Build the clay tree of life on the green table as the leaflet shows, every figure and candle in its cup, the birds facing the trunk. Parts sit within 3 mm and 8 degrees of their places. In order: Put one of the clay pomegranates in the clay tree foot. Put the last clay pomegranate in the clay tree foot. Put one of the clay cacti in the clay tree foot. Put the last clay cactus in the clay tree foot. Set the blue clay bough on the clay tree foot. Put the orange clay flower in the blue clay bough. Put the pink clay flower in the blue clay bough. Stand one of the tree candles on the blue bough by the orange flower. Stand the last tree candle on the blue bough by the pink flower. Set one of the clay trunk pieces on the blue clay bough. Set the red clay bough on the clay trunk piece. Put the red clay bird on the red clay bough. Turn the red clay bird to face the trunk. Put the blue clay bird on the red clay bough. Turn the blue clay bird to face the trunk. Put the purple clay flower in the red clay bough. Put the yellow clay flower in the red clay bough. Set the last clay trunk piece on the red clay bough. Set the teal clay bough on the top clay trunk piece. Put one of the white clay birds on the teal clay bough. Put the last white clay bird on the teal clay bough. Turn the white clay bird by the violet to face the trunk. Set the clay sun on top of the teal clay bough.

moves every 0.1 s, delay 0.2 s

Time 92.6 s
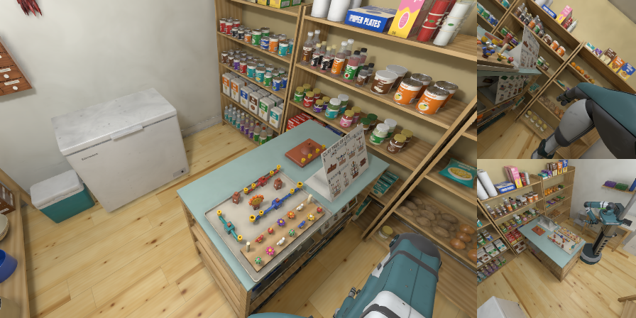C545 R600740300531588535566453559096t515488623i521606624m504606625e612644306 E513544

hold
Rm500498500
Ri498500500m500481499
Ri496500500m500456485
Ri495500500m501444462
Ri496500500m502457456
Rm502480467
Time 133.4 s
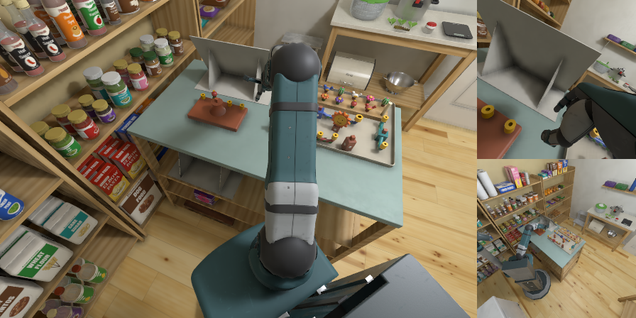C555 R530667451476595517538493592027t515518624i515576625m506544574e531568343 E471554

R555501491503512502500
R556501492504512502500
R556501494504512502500
R556501496504512502500
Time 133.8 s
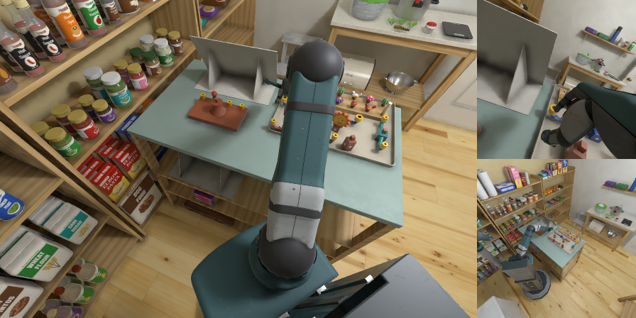C555 R552667446476594526554490584027t515518624i515576625m506544574e539566340 E471554

R556501498504511501500
R556502500504511501500
R556501501505511501500
R556501502505511501500
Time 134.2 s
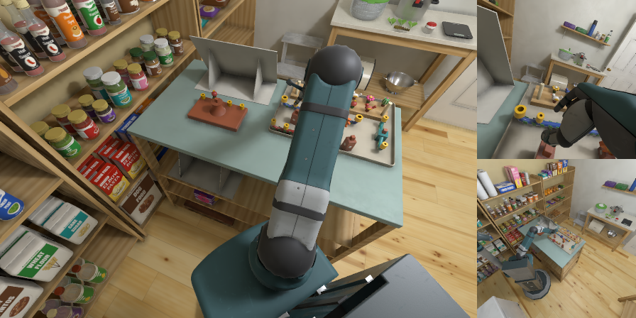C555 R573668445478591535567488574027t515518624i515576625m506544574e548568340 E471554

R556501503505510501500
R555501504504510501500
R555501504504510501500
R555501503505510501500
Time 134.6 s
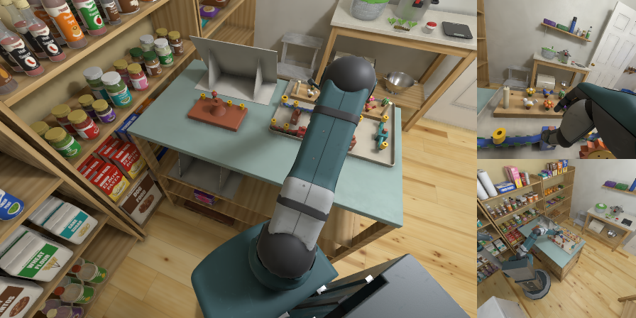C555 R598668447483588545578485560027t515518624i515576625m506544574e557574341 E471554

R555502503505509501500
R555503504505509500500
R554505504505508500500
R549507503505508500500
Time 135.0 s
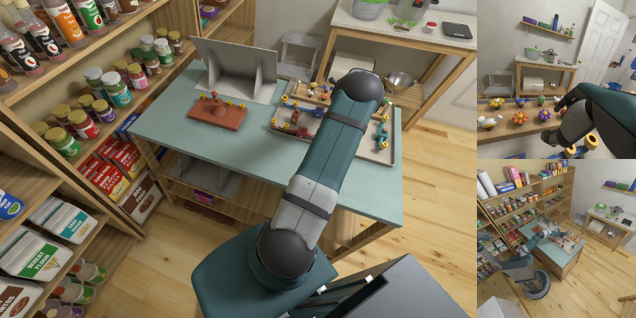C555 R621669449488585552586483548027t515518624i515576625m506544574e566583342 E471554

R541510502504506500500
R527512501503504500500
R513514500
R504512500
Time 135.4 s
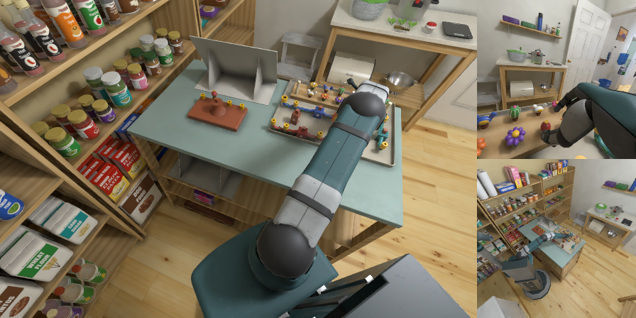C555 R640671451492582557591482538027t515518624i515576625m506544574e574597343 E471554

R501510499
R500506499
R500504500
hold
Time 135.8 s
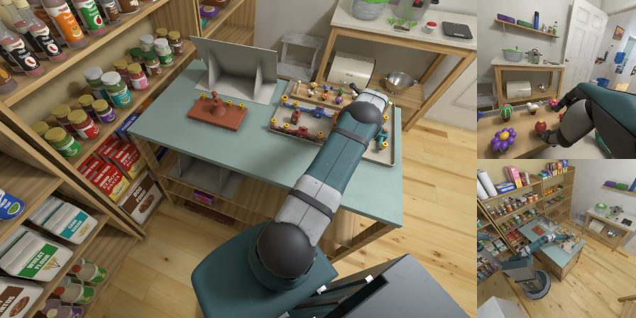C555 R645676451494581559592481535027t515518624i515576625m506544574e576603344 E471554

hold
hold
R498507506
R497514512500499500500
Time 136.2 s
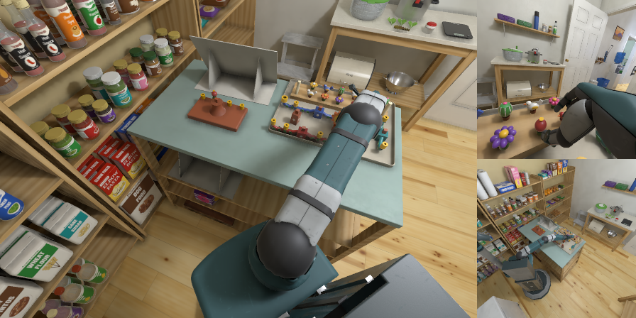C555 R645677451494580559592481535027t515518624i515576625m506544574e576603344 E471554

R498518514500499500500
R499516512500499500500
R499512508
R499507505
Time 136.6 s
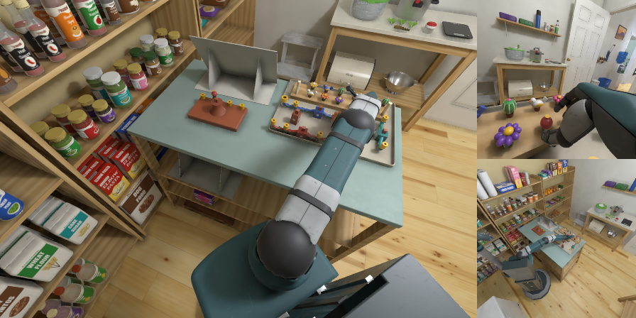C555 R644682455493581559591481537027t515518624i515576625m506544574e576611345 E471554

R500503503
R500500501
hold
R500500500
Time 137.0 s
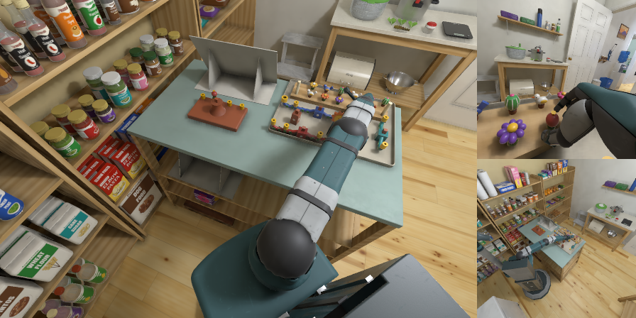C555 R644686458492581559591481537027t515518624i515576625m506544574e576619346 E471554

hold
hold
Rt500505500i500495500
hold
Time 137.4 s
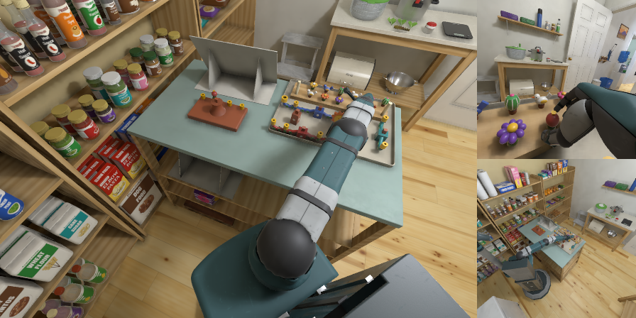C555 R644686458492580559591481537027t515518624i515576625m506544574e576619346 E471554

Ri500495500
Rt500504500i500495500
Rt500504500i500495500
Ri500495500
Rt500504500i500495500
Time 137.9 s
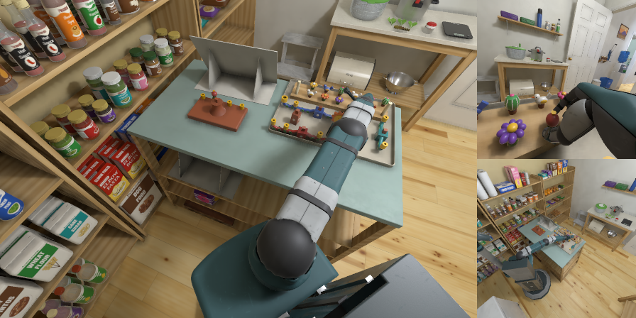C555 R644686458492580559591481537019t515523624i515570625m506544574e576619346 E471554

Rt500504500i500495500
Rt500504500i500497500
Rt500502499i500497499
Rt501506498i501493498m500500497
Ri501492498
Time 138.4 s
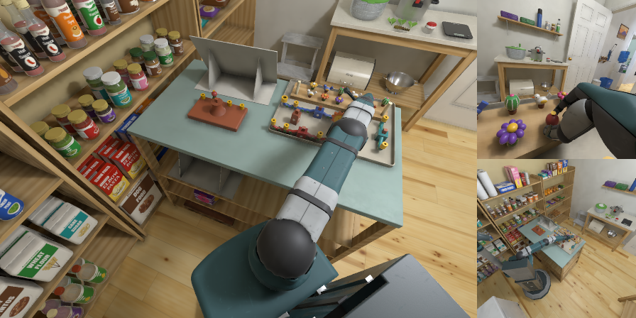C555 R644686458492580559591481537013t515527625i515565626m507544574e576619346 E471554

R500499500t501508498m500500497
R500493500m500500497
R500486500m500500497
R499478500m500500497
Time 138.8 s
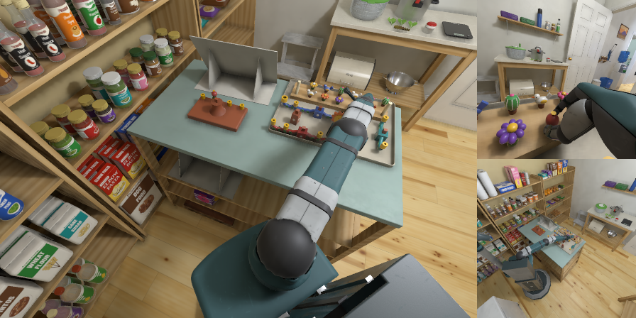C555 R644686458492580559591481537012t515527624i515564625m507544571e576619346 E471554

R498473500500500500500
R490470500500499500500t500507499m500500497
R480470500500498500500
R466475500499496500500
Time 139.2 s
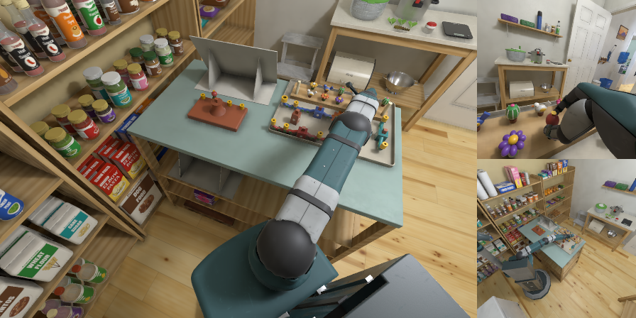C555 R644679458493580559591481537012t515527624i515564625m507544568e576612346 E471554

R455483501499495500500m500501498
R449490501500494500500
R447495502500494500500
R446498502499493500500
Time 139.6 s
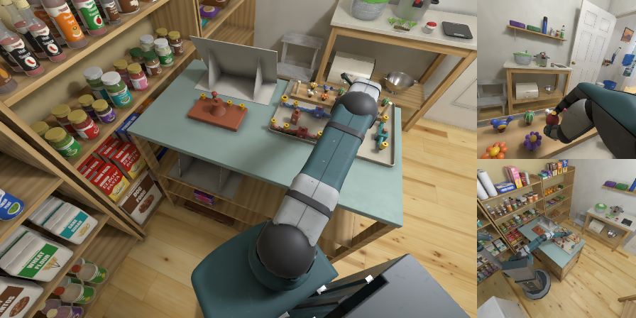C555 R634668458490580559589481541012t515527624i515564625m507544566e570595345 E471554

R446499502499493500500
R446500501499493501500
R445501502500493501500
R446501502500493500500
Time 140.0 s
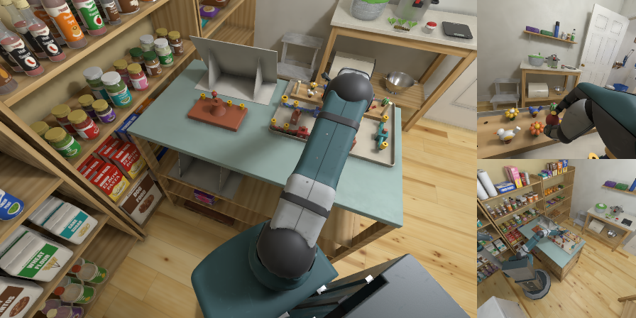C555 R612666458485580557585481549012t515527624i515564625m507545564e561584345 E471554

R446501502500492500500
R446500502499492500500
R446500502499492501500
R446500502500492501500
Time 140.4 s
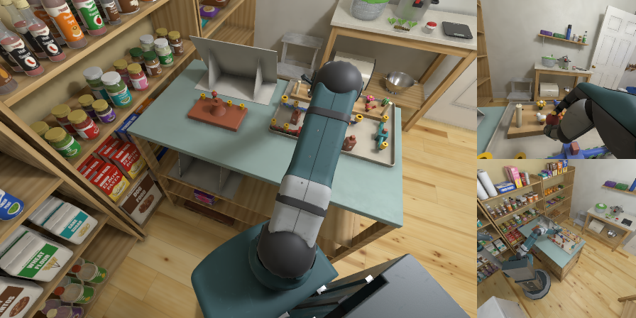C555 R589666458479580556579481558012t515527624i515564625m507545564e553578345 E471554

R445500501500492500500
R445500501500492500500
R446500501500492500500
R446501502500492500500
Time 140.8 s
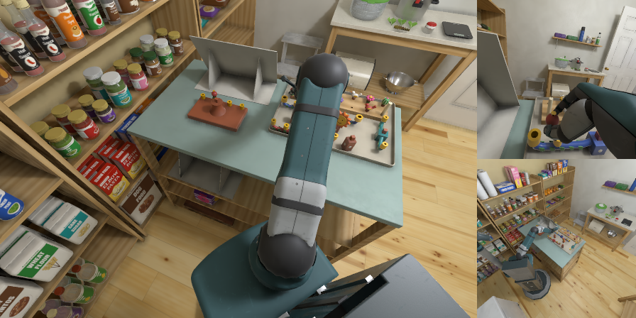C555 R564667459472581552571481568012t515527624i515564625m507545564e544574345 E471554

R446500502500492501500
R445500502500492501500
R445500501500491500500
R446500501500491500500
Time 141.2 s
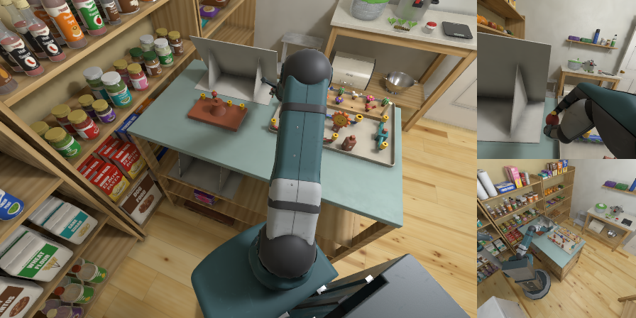C555 R544667459467581549564481575012t515527624i515564625m507545564e536572346 E471554

R446500501500492500500
R446501501500492500500
R447502501500492500500
R452502501500493500500
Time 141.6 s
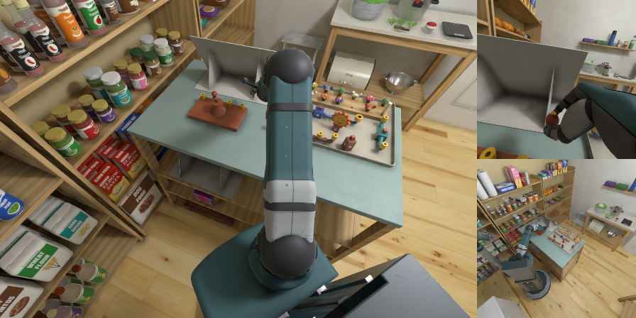C555 R522667460461580545554481582012t515527624i515564625m507545564e527572346 E471554

R460502500500494500500
R470503500500496500500
R479503500500497501500
R488504500
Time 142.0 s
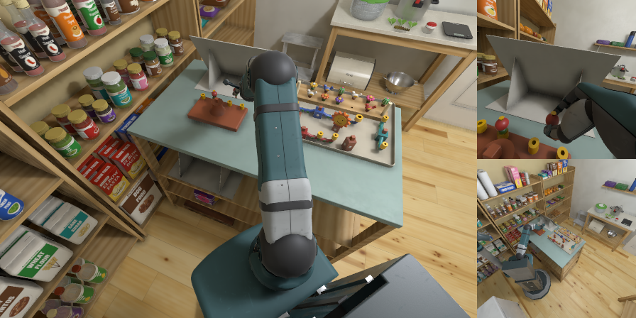C555 R500668460456581539544481588012t515527624i515564625m507545564e520574347 E471554

R495505500500499500500
R498505500
R499504500
R500502500
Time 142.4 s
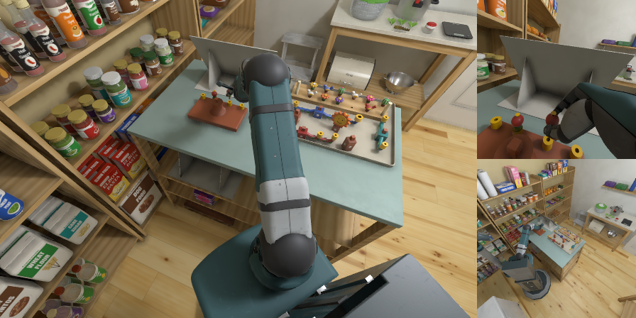C555 R494669460454580538542482589012t515527624i515564625m507545564e517576348 E471554

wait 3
R500500500
hold
hold
R500502499
R500504498500499499500
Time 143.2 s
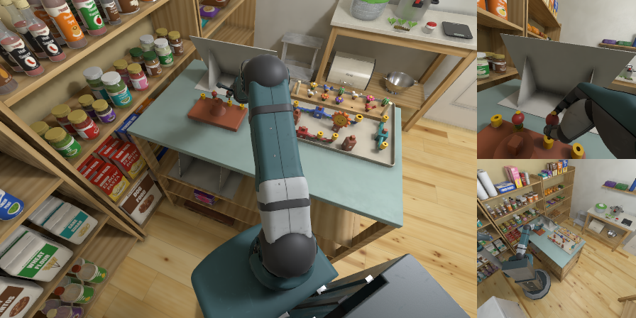C555 R493671460454581538541481589012t515527624i515564625m507545564e517577349 E471554

R499505499
R500505501
R501506502
R501506503
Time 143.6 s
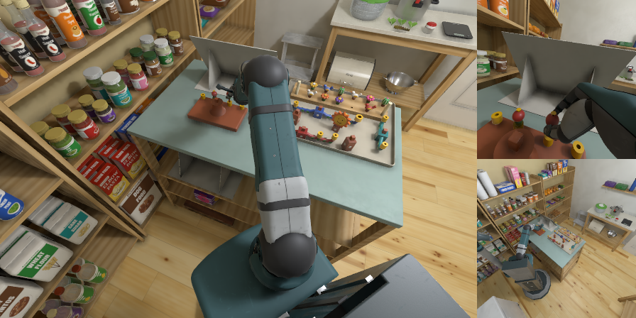C555 R493672459455581538540481589012t515527624i515564625m507545564e517577349 E471554

R500505502
R500504501
R500503500
R501502499
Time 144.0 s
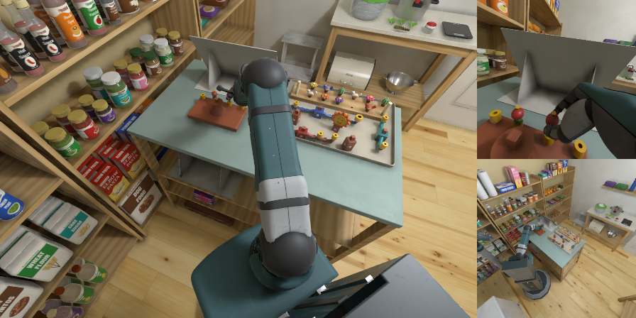C555 R493675460455581538540481589012t515527624i515564625m507545564e517579350 E471554

hold
R500500500
hold
hold
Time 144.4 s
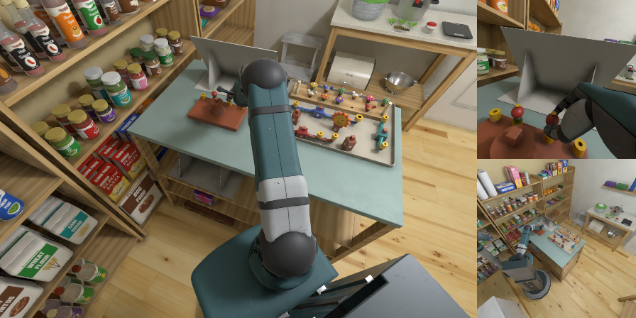C555 R494675460455581538541481589012t515527624i515564625m507545564e517580350 E471554

hold
R500504500
R500507500
R500507500
R501504500
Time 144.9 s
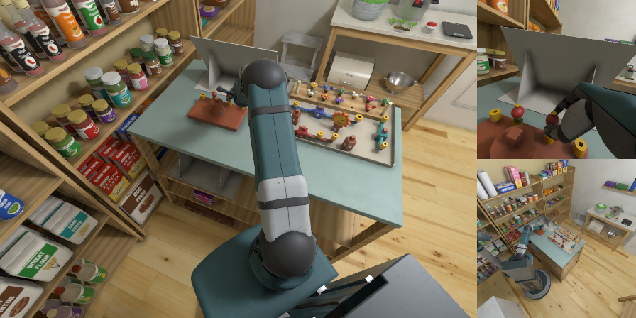C555 R493676460455581538541481589012t515527624i515564625m507545564e517580351 E471554

hold
R500500500
hold
hold
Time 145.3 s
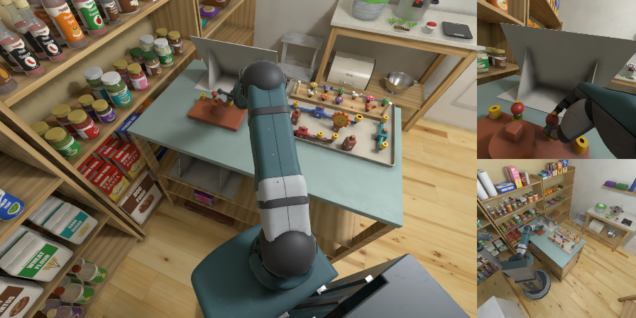C555 R494678460455581538541481589012t515527624i515564625m507545564e517582351 E471554

Rt500505499i501494499
Rt500502500i500498500
Rt500499500i500501500
Rt500497500i500503500
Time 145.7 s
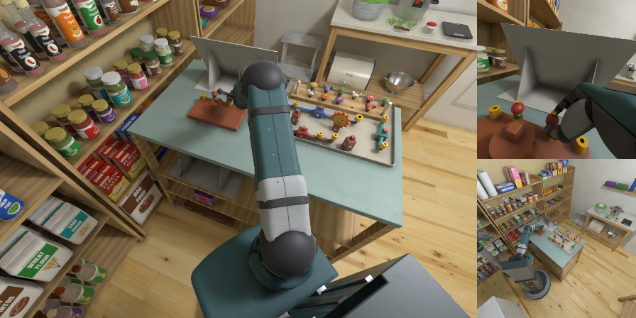C555 R493678460455581538541481589012t515527624i515564626m507545564e517582351 E471554

Rt500495500i500505500
Rt500488500i500513500m500500502
Rt500491500i500510500m500497505
Rt500495500m500498508
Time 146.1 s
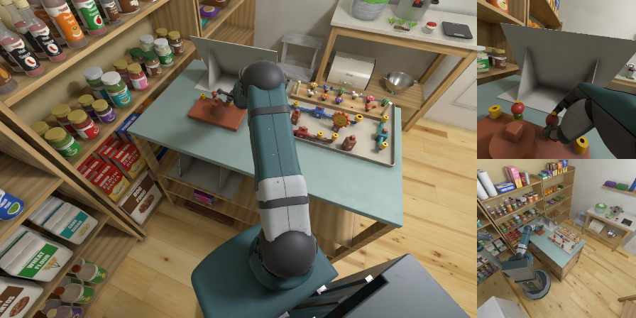C555 R493678460455581538541481589017t515524624i515567626m507545564e517582351 E471554

Rm499499507
Rm499501505
hold
hold
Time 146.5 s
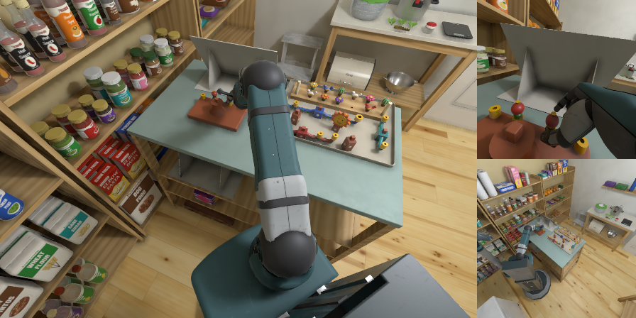C555 R493678460455581538541481589028t515516624i515577626m507543571e517582351 E471554

R500499500
R500491500
R502483499500500500500
R509478493500501500500
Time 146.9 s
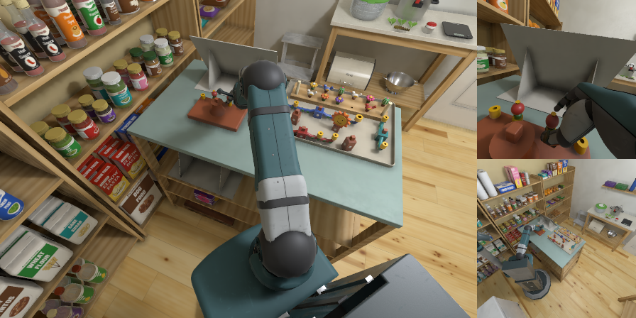C555 R493678460455581538541481589029t515516625i515577626m506543574e517581351 E471554

R518478486500502499500
R528483478499503498500
R536490472499504498500
R541494469499505498500
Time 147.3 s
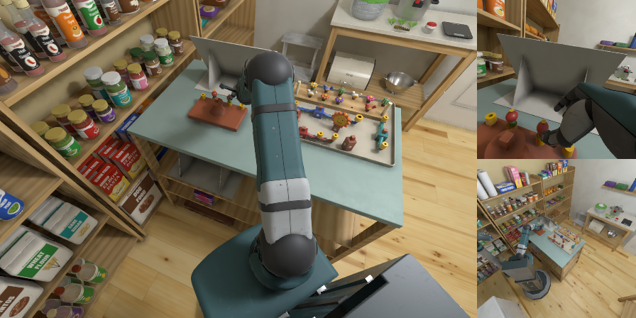C555 R499669456457581539542480589029t515516625i515577626m506543574e519574347 E471554

R542497469499505498500
R542499469499506498500
R542500468498506498500
R543499468498506498500
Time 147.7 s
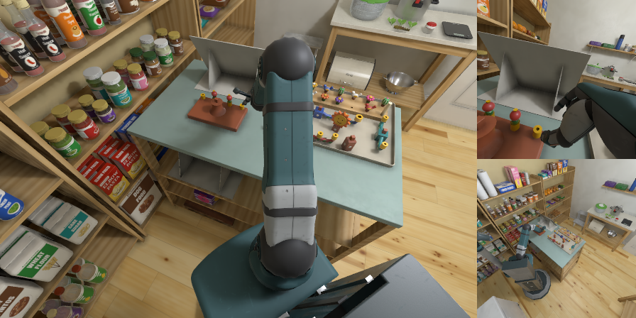C555 R516667444462583541548480585029t515516625i515577626m506543574e525564340 E471554

R543499468499507498500
R543500468499507498500
R543500469498507498500
R543500469498508498500
